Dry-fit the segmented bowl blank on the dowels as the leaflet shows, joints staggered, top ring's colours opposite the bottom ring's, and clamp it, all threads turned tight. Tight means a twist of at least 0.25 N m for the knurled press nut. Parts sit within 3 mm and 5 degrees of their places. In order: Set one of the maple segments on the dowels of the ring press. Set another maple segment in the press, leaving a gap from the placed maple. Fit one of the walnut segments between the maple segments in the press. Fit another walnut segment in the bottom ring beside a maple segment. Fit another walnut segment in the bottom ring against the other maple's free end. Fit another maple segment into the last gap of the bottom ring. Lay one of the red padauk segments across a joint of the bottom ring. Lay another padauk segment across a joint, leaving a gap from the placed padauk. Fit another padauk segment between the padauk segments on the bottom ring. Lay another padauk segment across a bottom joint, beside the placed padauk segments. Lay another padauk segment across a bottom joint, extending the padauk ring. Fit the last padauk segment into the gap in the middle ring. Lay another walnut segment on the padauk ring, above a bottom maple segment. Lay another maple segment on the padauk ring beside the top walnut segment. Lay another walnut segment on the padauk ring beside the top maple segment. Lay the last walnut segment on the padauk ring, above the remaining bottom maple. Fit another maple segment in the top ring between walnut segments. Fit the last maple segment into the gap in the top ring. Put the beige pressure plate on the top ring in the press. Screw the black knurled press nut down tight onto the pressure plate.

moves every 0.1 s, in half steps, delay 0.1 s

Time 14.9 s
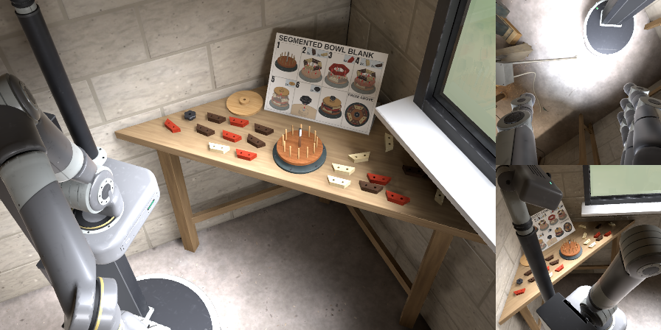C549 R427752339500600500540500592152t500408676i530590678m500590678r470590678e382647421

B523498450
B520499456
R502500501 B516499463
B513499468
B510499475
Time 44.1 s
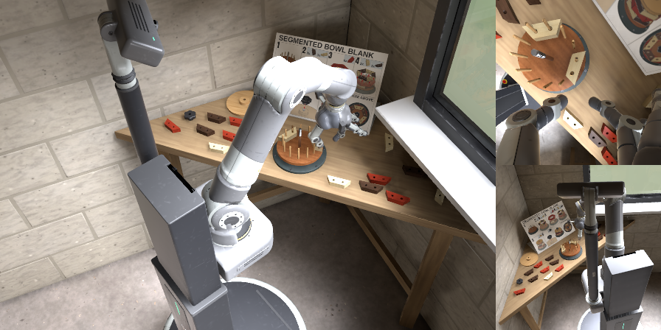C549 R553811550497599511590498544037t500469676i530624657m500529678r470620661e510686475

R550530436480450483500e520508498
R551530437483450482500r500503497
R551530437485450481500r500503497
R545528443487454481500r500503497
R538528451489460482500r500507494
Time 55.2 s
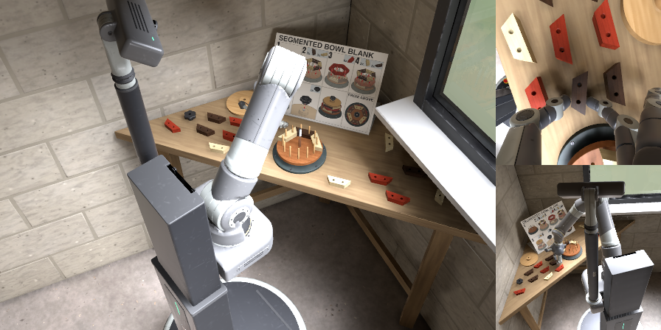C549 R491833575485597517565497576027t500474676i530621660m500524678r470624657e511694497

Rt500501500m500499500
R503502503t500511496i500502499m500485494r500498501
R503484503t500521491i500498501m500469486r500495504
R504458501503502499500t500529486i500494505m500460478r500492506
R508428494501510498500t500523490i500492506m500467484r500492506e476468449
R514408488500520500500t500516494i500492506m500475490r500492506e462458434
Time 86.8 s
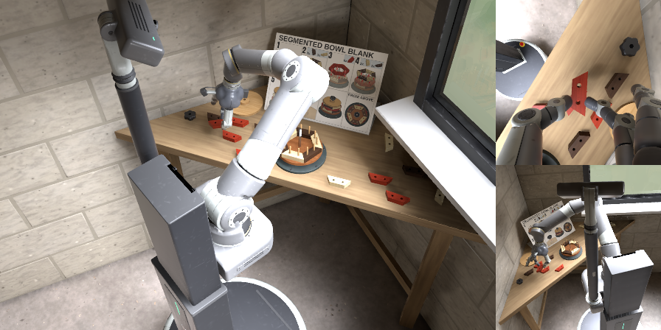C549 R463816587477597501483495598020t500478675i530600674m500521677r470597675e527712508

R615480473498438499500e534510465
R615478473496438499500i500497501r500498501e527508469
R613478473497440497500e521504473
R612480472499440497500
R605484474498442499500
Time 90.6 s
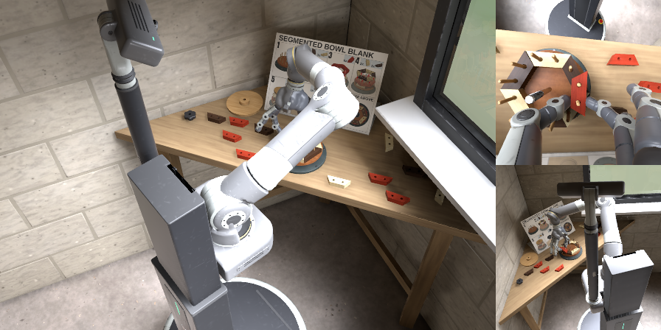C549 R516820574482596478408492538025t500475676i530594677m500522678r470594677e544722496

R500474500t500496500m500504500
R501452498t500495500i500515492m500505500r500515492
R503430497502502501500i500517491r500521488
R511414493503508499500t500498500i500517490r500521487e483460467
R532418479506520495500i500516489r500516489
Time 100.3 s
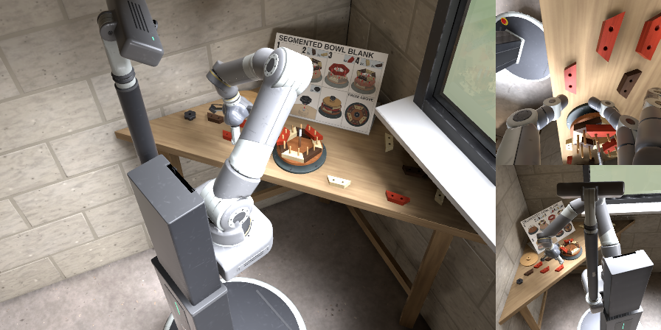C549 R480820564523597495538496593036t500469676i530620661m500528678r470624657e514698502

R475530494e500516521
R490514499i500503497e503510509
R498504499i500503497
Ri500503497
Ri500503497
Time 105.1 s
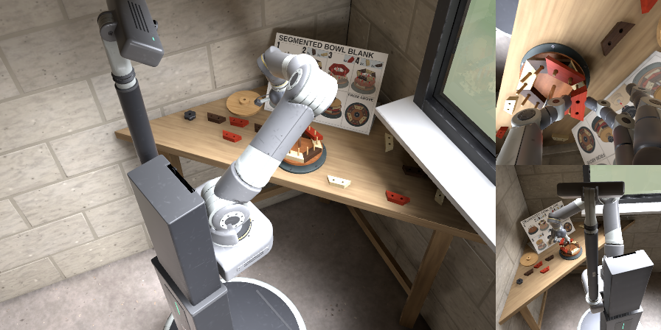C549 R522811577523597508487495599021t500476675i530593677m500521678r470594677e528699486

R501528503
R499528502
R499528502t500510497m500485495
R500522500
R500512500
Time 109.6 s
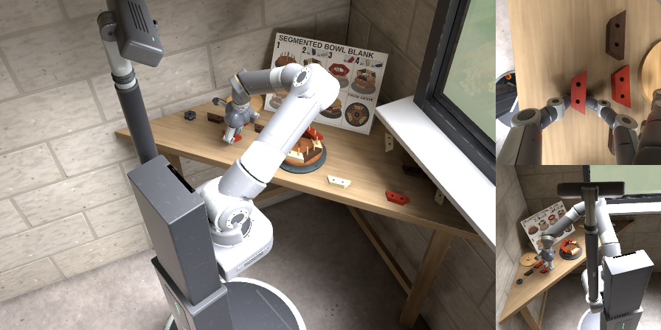C549 R469833584482597513547497588023t500475676i530624657m500521678r470624658e532716507

R510464495502490501500t500527487i500493506m500461479r500492506
R523458486501480498500t500523490i500492506m500467484r500492506
R536462480500470500500t500517494i500492506m500475489r500492506
R548466475500458500500t500519493i500492506m500471487r500492505
R558470468498450499500t500522491i500492505m500467484r500492505e540516454
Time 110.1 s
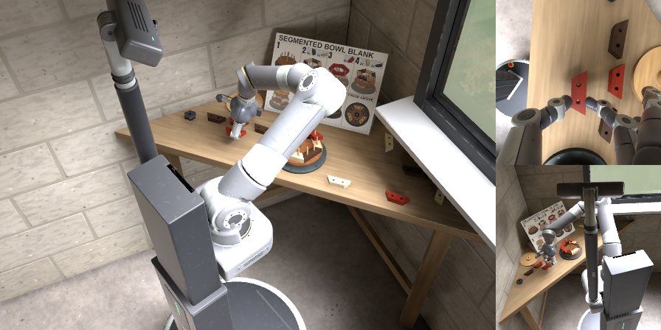C549 R475824581479597511530496595021t500477675i530613667m500521677r470612667e535714499

R556472467498442499500t500525489i500492505m500463481r500492505e537522461
R553476471497436501500t500527488i500493504m500460479r500492505
R548478473498434499500i500493504r500492505
R543480476498432499500r500494503
R541482477498432499500i500495502
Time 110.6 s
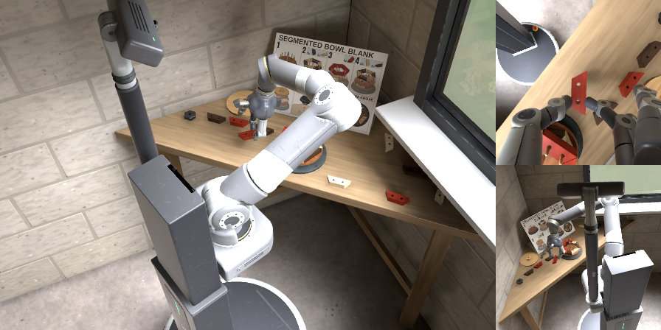C549 R490817572477597498472495596020t500477675i530602673m500521677r470600674e544717489

R538484479498434499500e506506500
R533484481498436499500i500497501r500498501e503504503
R530486484498440499500i500496501r500497501
R528488486499444497500
R524488484499446497500
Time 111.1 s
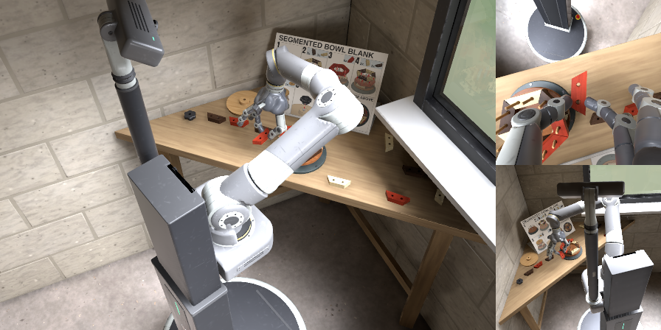C549 R500813567482597485422495562020t500477675i530595676m500521677r470596676e545718488

R521488486498448499500
R521490488498452499500e495494503
R520490490500452500500e496494501
R520490490500452500500e492490499
R518490489501452498500e490488499
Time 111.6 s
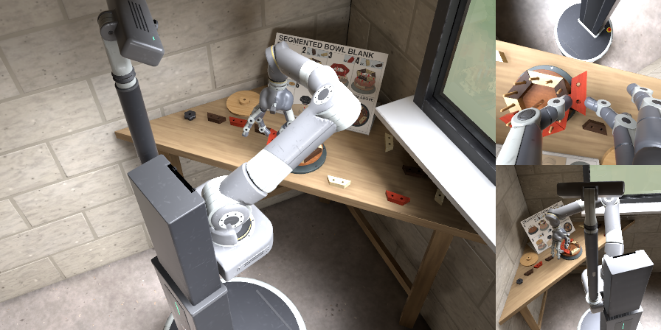C549 R506810563491597479402495518020t500477675i530594676m500521677r470594676e543716488

R516492488499452497500e490488497
R516492488499450497500
R515492492500450500500
R513494492500450500500
R514496490500450500500
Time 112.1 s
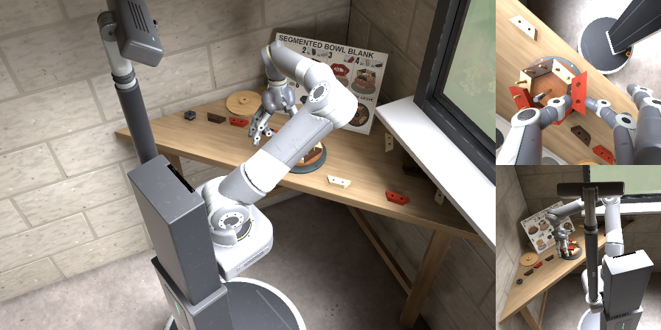C549 R511808560503597478405496471020t500477675i530594676m500521677r470594676e541712486

R511500491500458500500e498494493
R508504494499468497500e501500496
R506508495499478497500e502502501
R503510499500486500500e502502501
Rt500525489i500500501m500463481
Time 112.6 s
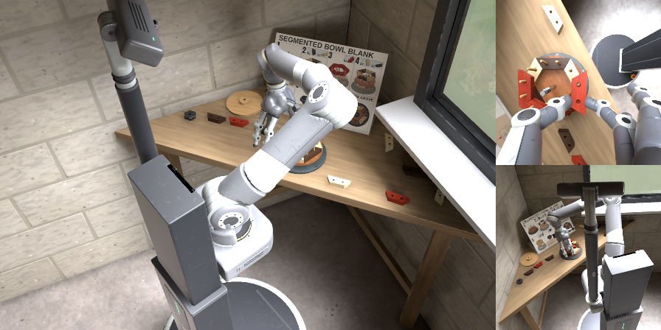C549 R513808558511597479419496441020t500477675i530594676m500521677r470594676e540711485

Rt500519492i500497502m500470486r500497501
R500500500t500514495i500495502m500478491r500495502
Rt500511496i500497501m500481493r500497501
Rt500512496i500501500r500500501
Ri500503499r500502499
hold
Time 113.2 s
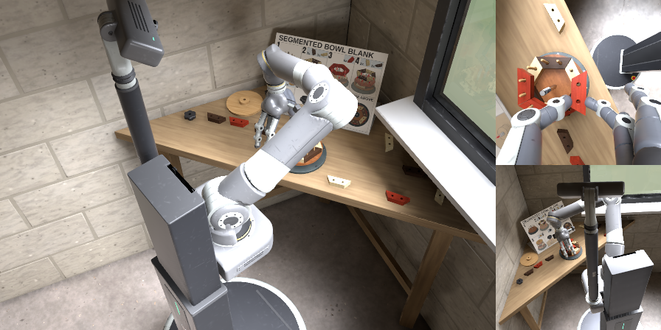C549 R513809558511597480420496440021t500477675i530592677m500521677r470592678e540711485

hold
R500504500496500501500
R499508502492502499500i500501499r500502499
R499512504494502500500
R499518502
R501524498
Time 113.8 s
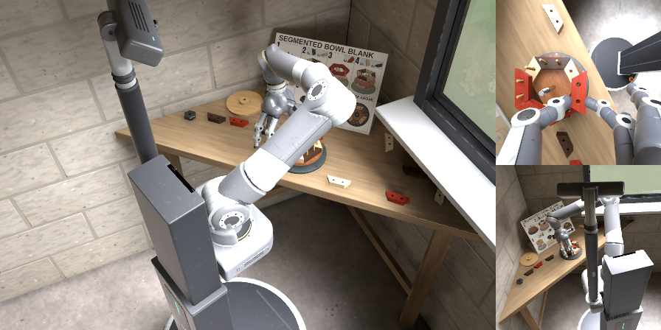C549 R513811559510596476419494441021t500477675i530593676m500521677r470594676e540712488

R498528499
R498528499
R498526499
R498520499
R498512499t500509497i500499501m500486495r500499501
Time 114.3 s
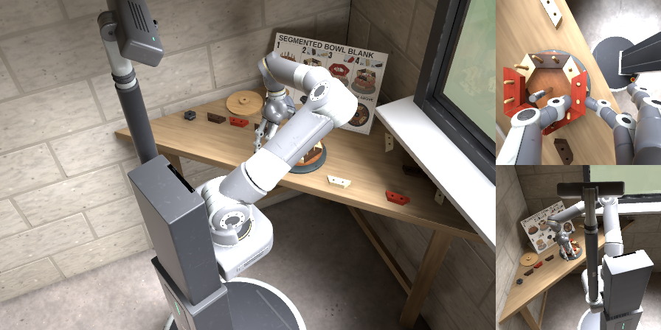C549 R513818558510596476419494441021t500477675i530594676m500521677r470594676e541715490

Ri500500501m500485495
R498504499t500510497m500484494
Rt500511497m500483494r500501500
Rt500513496m500481493
Rt500510497m500485495r500500499
R500502500t500503499m500495499r500499500
Rt500499500m500501500
R500500500t500498500m500502500
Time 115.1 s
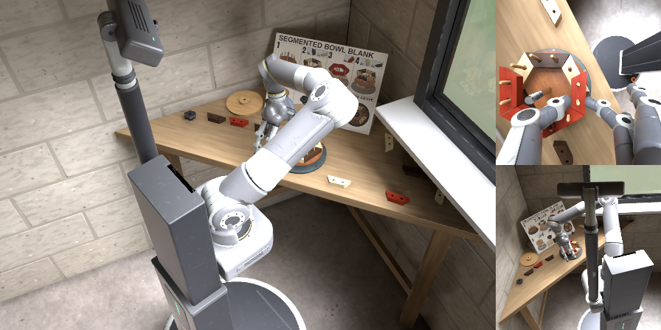C549 R513819558510596476419494441022t500476675i530594677m500521678r470594676e542716491

R500494500t500497500m500503500e503502497
R500474500t500496500m500504500e499492491
R497458501502504501500t500496500
R491456510504516501500i500507496m500503500r500507497
R483466520503530503500i500517491m500502500r500519490
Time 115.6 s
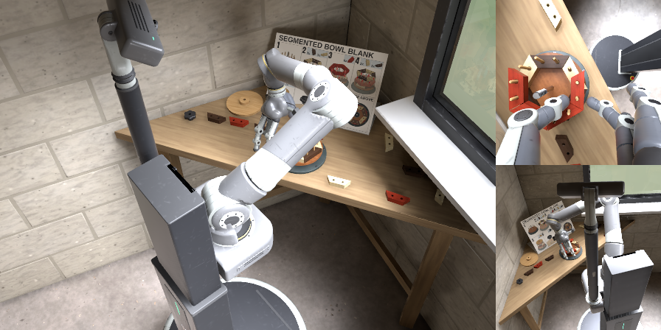C549 R513813559509597477418494443032t500471676i530594677m500526678r470594677e541714489

R479480527505538504500i500523486m500502500r500520489
R475490528507542504500i500521486r500520486e508514507
R473494525508544502500r500513490e511518506
R475498528508544502500t500499500i500509493r500510492
R474500530508544502500r500506495
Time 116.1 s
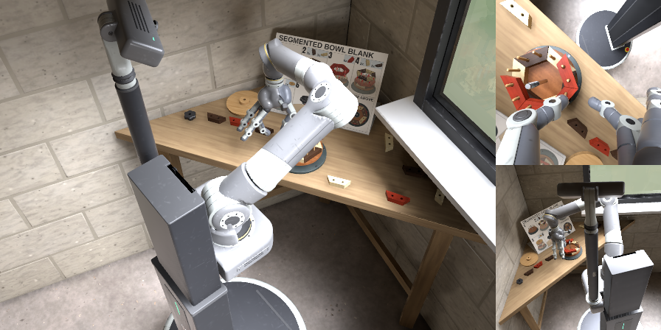C549 R506809566498598481403494478035t500470676i530620661m500528678r470620661e542715490

R472500529510546501500i500503497
R469500532513552500500
R464500535513556500500i500501499r500501499e504508508
R463500539511560497500e500506513
R462500540511562497500
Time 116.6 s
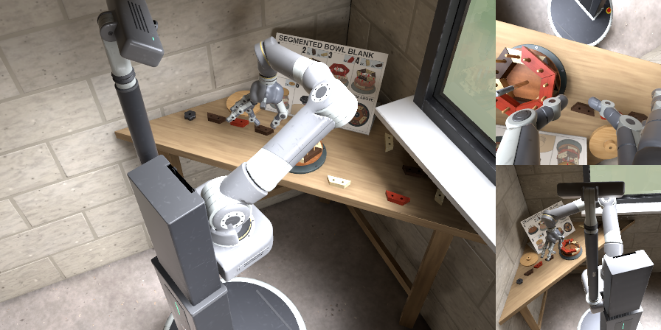C549 R497809576492599493404494528036t500469676i530624657m500528678r470624657e542717492

R460500540512562495500
R459500537513560493500
R458502539511560493500e471486531
R460504540509562492500e465488539
R460510540507562490500e456488547
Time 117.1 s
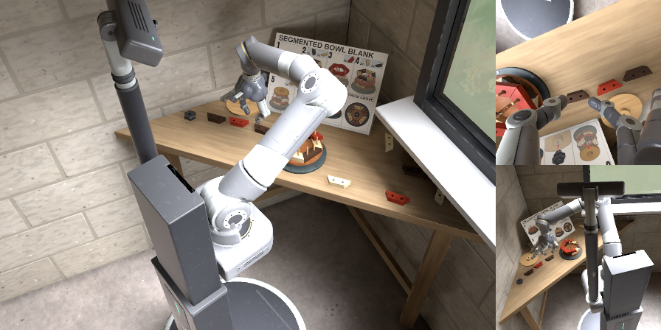C549 R486809587498600506436494577036t500469676i530625657m500528678r470624657e536714499

R458514541507562490500e450492553
R458520541507562490500e443496560
R460526542506562489500e440504565
R460530542502562486500e435516572
R460536542500560487500
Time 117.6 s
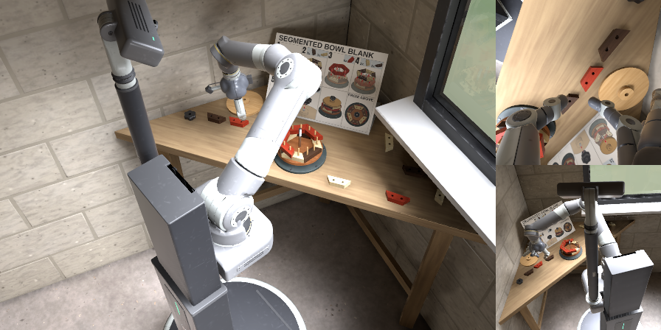C549 R475815599513599507491494599036t500469676i530625657m500528678r470624657e521713515

R463538539501554490500
R471536531501544490500
R481530519500530494500
R488524511501518496500
R496514505501508498500
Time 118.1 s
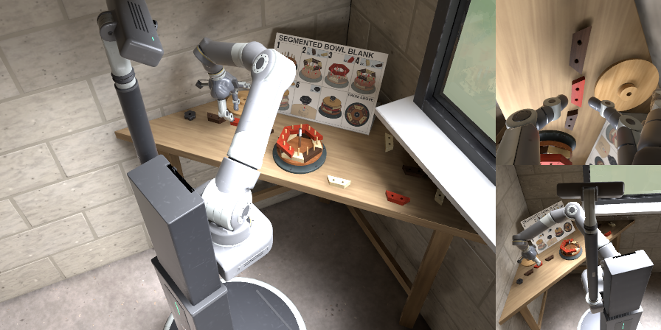C549 R467824607523597498532494594036t500469676i530625657m500528678r470624657e506721532

hold
R500500500
hold
hold
R500512500
R498526499
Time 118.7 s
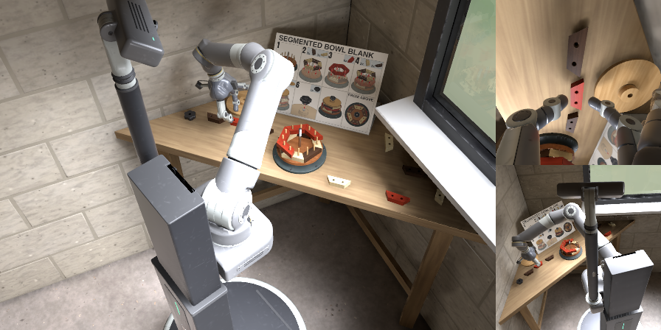C549 R467826607523597498534494594036t500469676i530625657m500528678r470624657e504722534

R498532499e507520511
R500530500t500504500m500496500
R501524498t500505500
R500516500m500496500
R500508500t500505500m500496500
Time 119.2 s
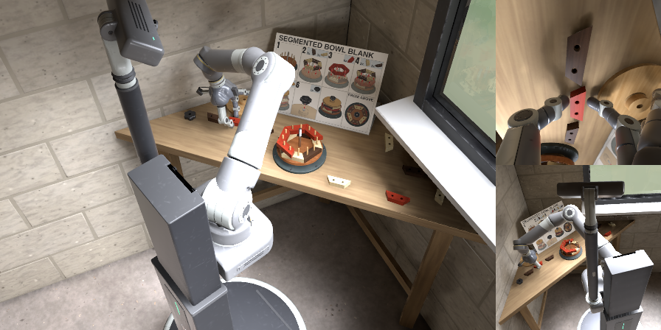C549 R467833607523597498534494594030t500472676i530625657m500525678r470624657e505726536

Rm500496500
Rt500504500m500496500
Rt500505500m500496500
R501502503t500506498i500499501m500491497r500499501
R502484501t500516494i500494505m500475490r500494505
R504462499503502499500t500526488i500493506m500462479r500493506
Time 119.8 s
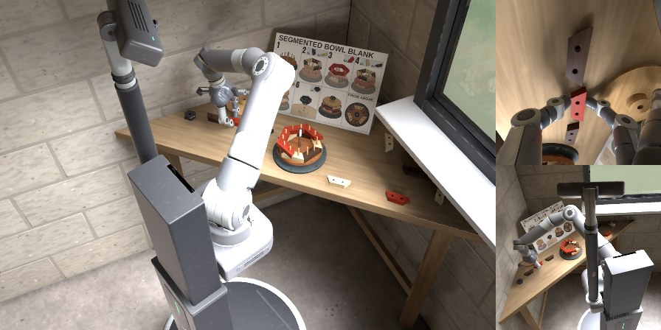C549 R467833607523597497534495594023t500475676i530624657m500521678r470624657e505727537

R516436490502508501500t500521491i500493506m500468484r500492506
R529420480500518500500t500515494i500492506m500477490r500492506e514458462
R553420471500532500500t500511496i500492506m500482493r500492506e525456453
R571426460500544500500t500515495i500492506m500477490r500492505e530454444
R587438452498552499500t500518493i500492505m500472487r500492505e533456441
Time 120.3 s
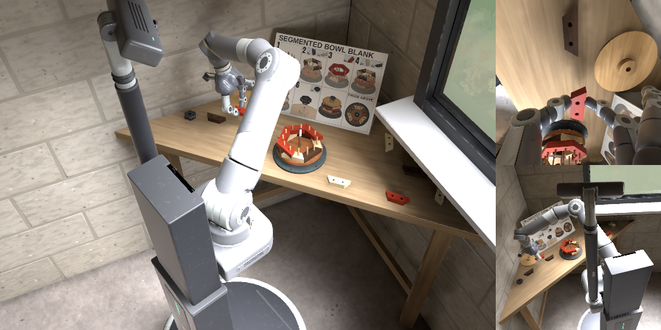C549 R476815602522597495551493586021t500476675i530613667m500520677r470612667e508717528

R593450445498556499500t500521491i500492505m500468484r500492505e536462440
R597460445498558499500t500524489m500464481r500492505
R600470441497560501500t500527488i500494503m500461478r500492505
R600476441497562501500r500492504
R602482442498562499500i500496502e533484441
